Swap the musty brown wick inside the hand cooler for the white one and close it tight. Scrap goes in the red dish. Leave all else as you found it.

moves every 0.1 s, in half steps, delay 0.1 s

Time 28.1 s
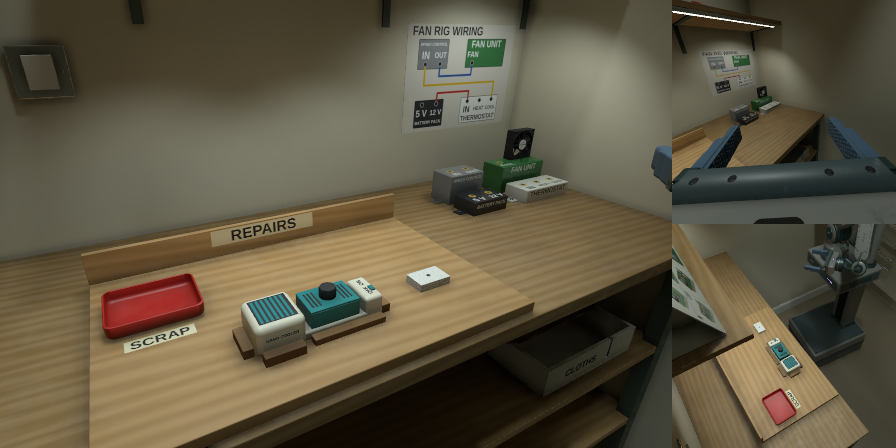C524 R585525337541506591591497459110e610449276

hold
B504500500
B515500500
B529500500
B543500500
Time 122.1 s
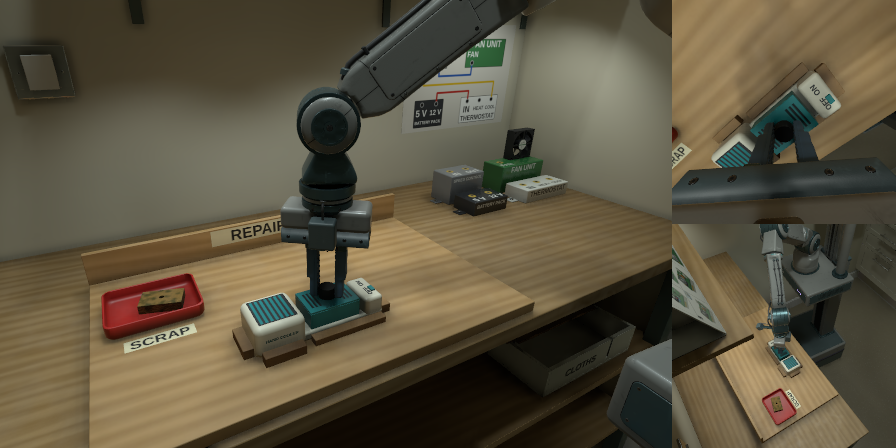C524 R496583375500600500597500475022e570476375

R498498498500618500500
R498500498498618500500
R498500500498620502500
R498498500500620502500
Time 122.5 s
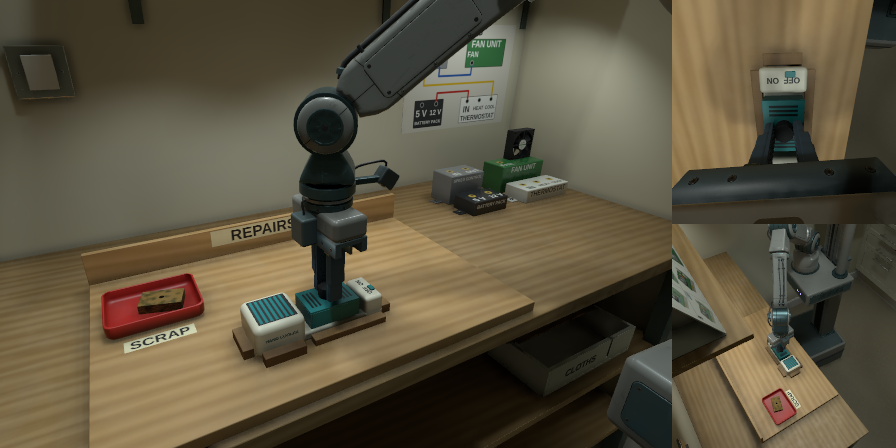C524 R497583375501600500544499410022e568473367

R498498498500618500500
R498498498498618500500
R498500500498618502500
R498500500500618502500
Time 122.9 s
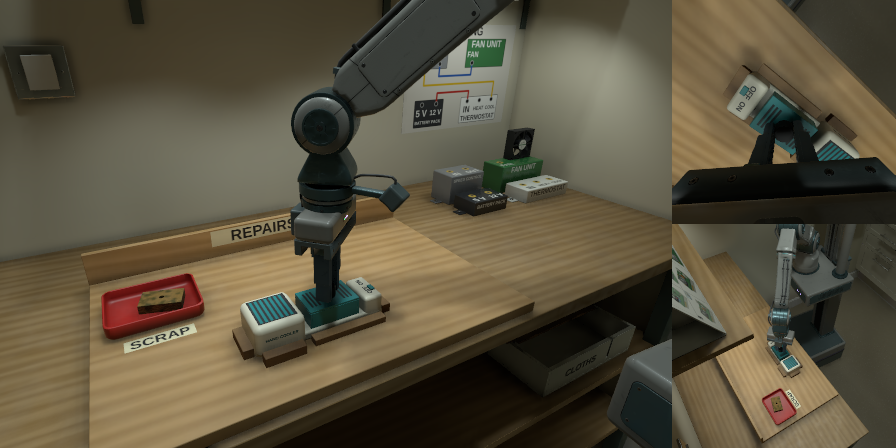C524 R496583375501600500449500414022e565471357

R500500500498620500500
R500500500498620500500
R500500500498618502500
R500500500500618502500
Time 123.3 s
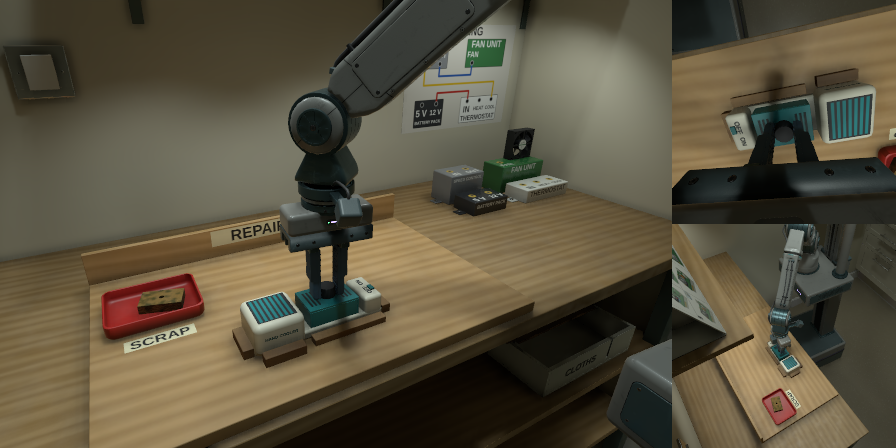C524 R496583375501600500404501473022e563472351

R502498500498620502500
R502498500498620500500
R502498500500618500500
R500500500500618500500
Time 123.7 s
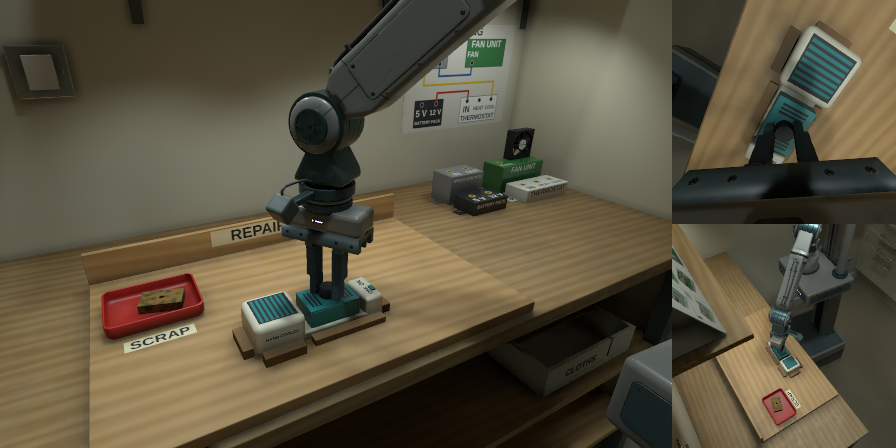C524 R496583375500600499418500557022e560472343

R500500500500618500500
R502498500500618500500
R502498500500618500500
R502498500500614500500
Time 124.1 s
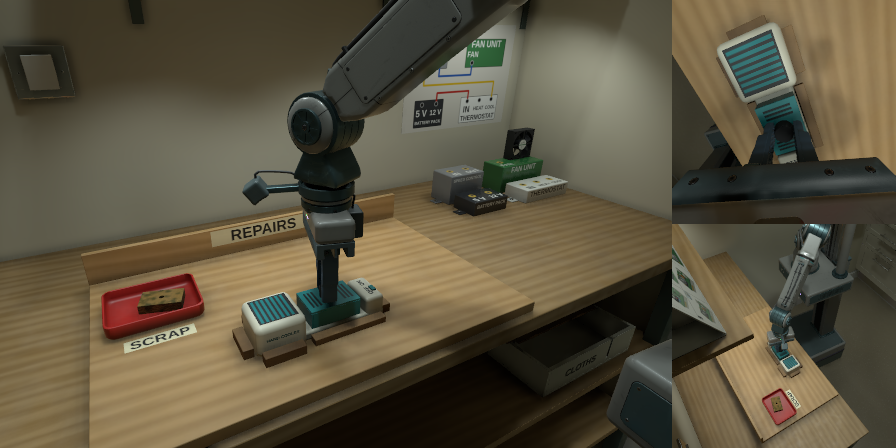C524 R496583375500600500490500599022e558475335

R500498500500576500500
R500498498500530500500
hold
hold
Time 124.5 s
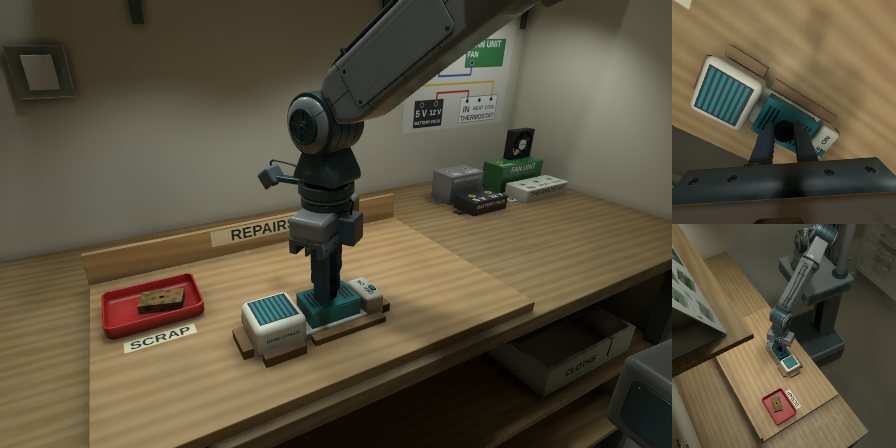C524 R496582375500600500544499590022e556477330

R502498500498492500511
R502498500498480500500
R502498500500442500500
R500502500500404500500
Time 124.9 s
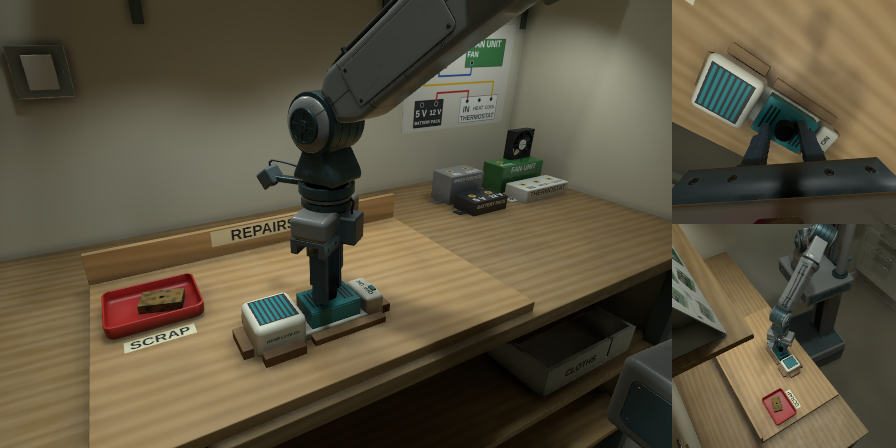C524 R496582375500600500534500594033e557476332

R500502502500386500500
R500500502500382500500
R500498500500380500500
R500498500500380500500
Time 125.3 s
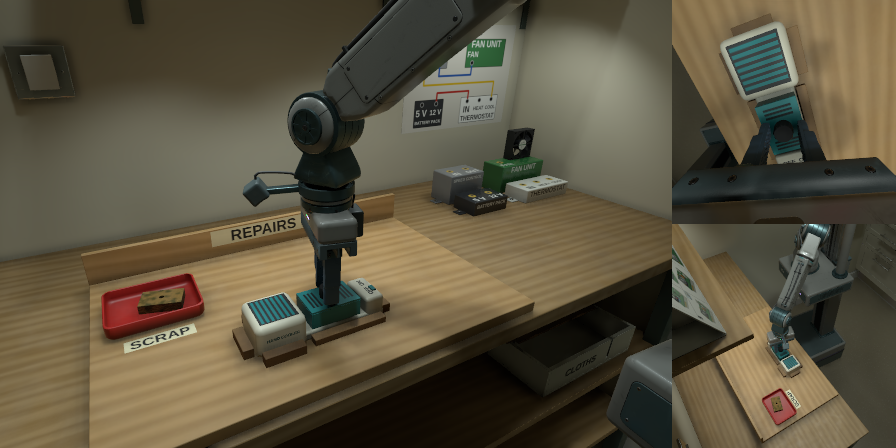C524 R496583375500600500463500593033e559474338

R500498500500382500500
R500500500500382500500
R500500500500382500500
R500500500500382500500
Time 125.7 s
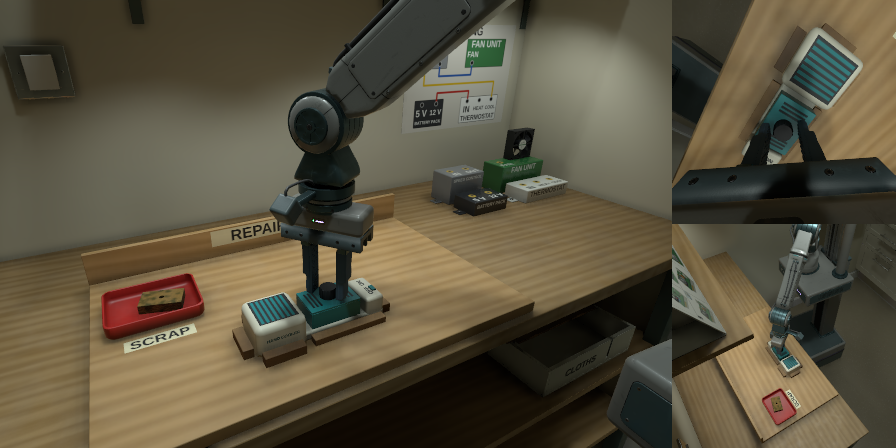C524 R496582375500600500405500531033e561472346

R500500500500382500500
R500500500500380500500
R500500500502380502500
R502500500502382502500
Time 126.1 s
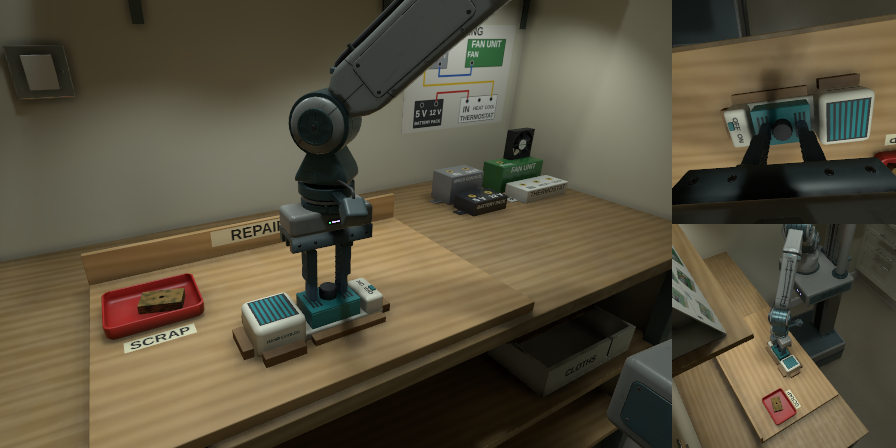C524 R496583375500600500415500447033e564472354

R502498500502382500500
R500500502500382498500
R500500500500382498500
R500500500502382500500
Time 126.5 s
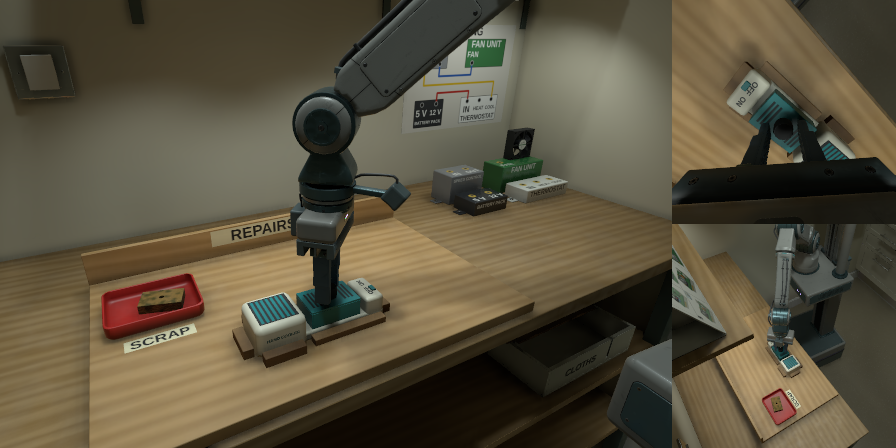C524 R496583375500600500486500401033e566472362

R500500500502382500500
R500500500500382500500
R500500502500382500500
R502500500502380500500
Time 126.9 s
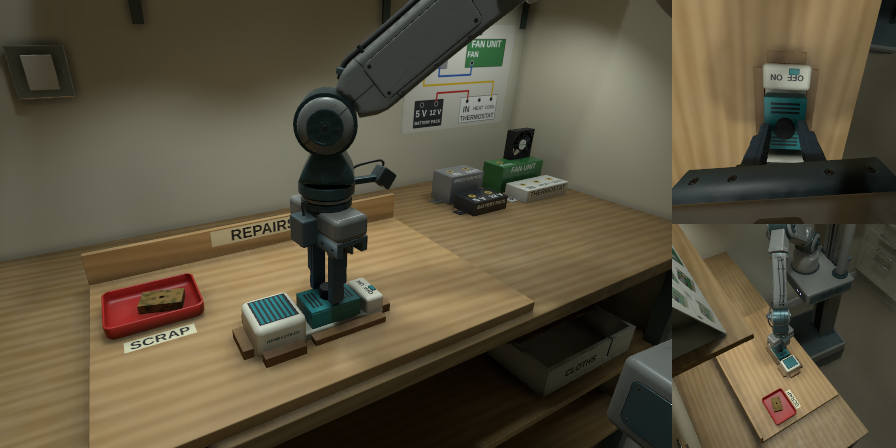C524 R496583375500600500566500425033e569474370

R502500500502380500500
R500500500500382500500
R500502502500382500500
R500500500502382502500
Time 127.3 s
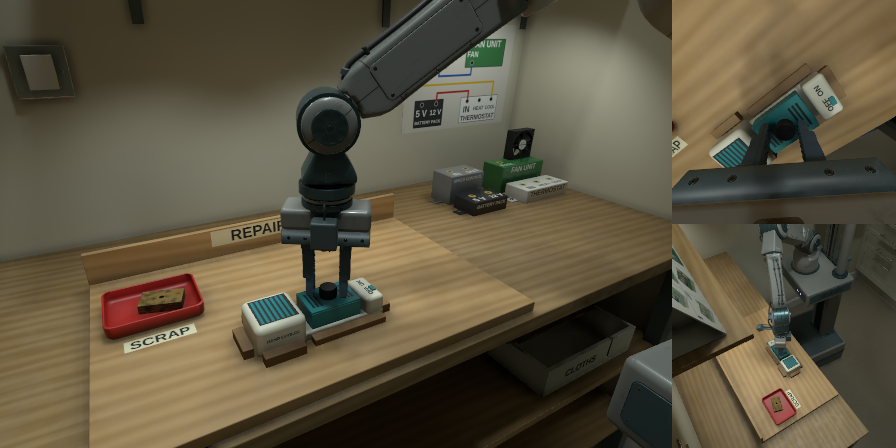C524 R496583375500600500600500503033e571477378

R500500498502382502500
R500500500500382500500
R500502502500382500500
R500500502502388500500
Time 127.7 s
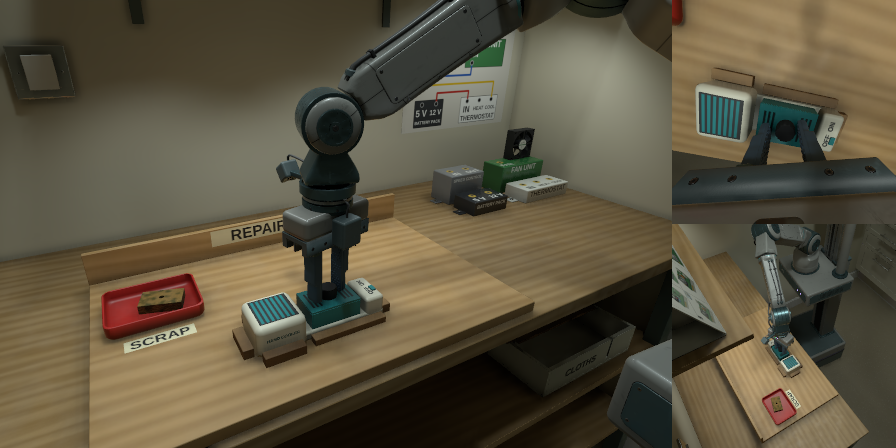C524 R496583375500600500554500584033e574483388

R502500500502428500500
R500500498
hold
hold
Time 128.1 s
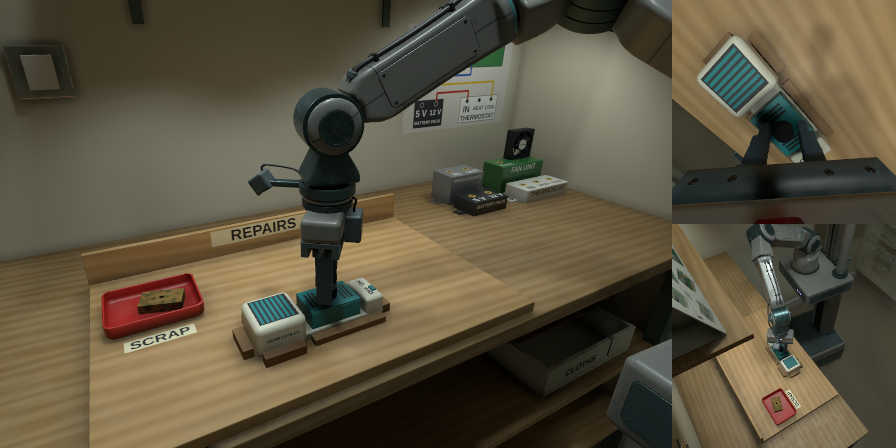C524 R496583375500600500513500599033e574485390

R500498500500506500466
R500500500500520500500
R500500500498560500500e499492490
R502500500498598500500
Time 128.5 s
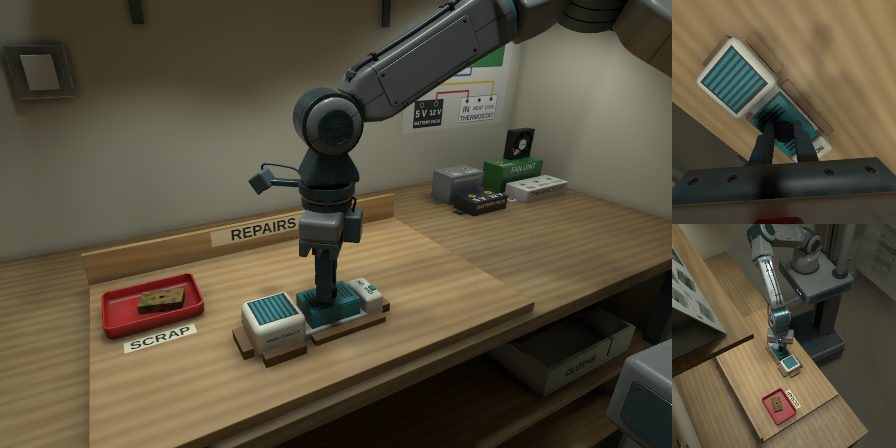C524 R496583375500600500525500597023e574484389

R500500500498616500500
R500500498498620500500
R500500498498622500500
R500500498498622500500
